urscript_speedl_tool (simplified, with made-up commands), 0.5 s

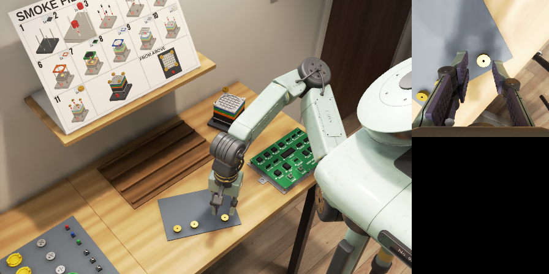R 59 1107 802, 0 100 0, 95 0 -30, 33. Base. Camera 1164, 0 71 70, 100 -1 0

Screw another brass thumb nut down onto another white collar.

speedl(in_tool([-0.007, 0.004, 0.008, 0.00, 0.01, -0.02]), a=5)
rq_move(186)
set_base([0.000, 0.000, 0.000])
